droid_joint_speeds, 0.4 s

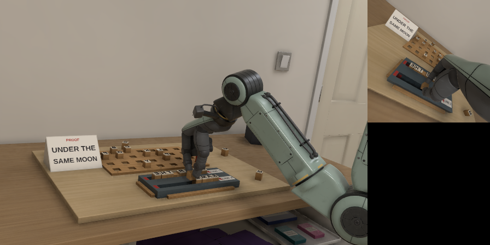R joints -19 -3 134 -17 -97 21, 489 98 72, 0 0 -100, 99 -16 0, 5, tips 19 38 148, 22 70 150, 8 54 76, -14 51 67. Torso joints 661. Camera -211 729 398, 75 -62 -22, -61 -78 12

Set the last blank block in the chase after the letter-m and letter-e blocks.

[0.00, 0.01, -0.09, -0.01, -0.01, 0.05, 1.00, 0.000, 0.000, 0.000, 0.000, 0.000, 0.000, 0.000, 0.000, 0.000, 0.000, 0.000, 0.000, 0.000]
